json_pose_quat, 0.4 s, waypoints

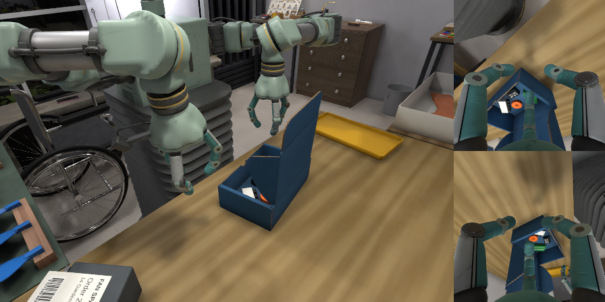R 469 -245 170, -1 12 -99, -63 77 10, 47, tips 0 -33 146, 26 15 146, -27 16 146. L 391 95 111, 0 -1 -100, 13 99 -1, 54, tips 0 35 146, 30 -17 147, -31 -17 147. Base. Camera 806 -463 485, -61 56 -56, 70 71 -5
{"right": {"position": [0.469, -0.245, 0.170], "rotation": [0.019, -0.336, 0.940, 0.060], "gripper": 0.047, "thumb": [0.000, -0.033, 0.146], "index": [0.026, 0.015, 0.146], "middle": [-0.027, 0.016, 0.146]}, "left": {"position": [0.391, 0.095, 0.111], "rotation": [0.003, 0.065, 0.998, -0.005], "gripper": 0.054, "thumb": [0.000, 0.035, 0.146], "index": [0.030, -0.017, 0.147], "middle": [-0.031, -0.017, 0.147]}, "base": [0.000, 0.000, 0.000]}

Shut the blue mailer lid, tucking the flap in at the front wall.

{"right": {"position": [0.460, -0.227, 0.226], "rotation": [0.097, -0.671, 0.734, 0.030], "gripper": 0.050, "thumb": [0.000, -0.033, 0.147], "index": [0.029, 0.017, 0.147], "middle": [-0.028, 0.017, 0.147]}, "left": {"position": [0.453, 0.141, 0.056], "rotation": [0.007, -0.088, 0.993, -0.084], "middle": [-0.030, -0.017, 0.147]}}
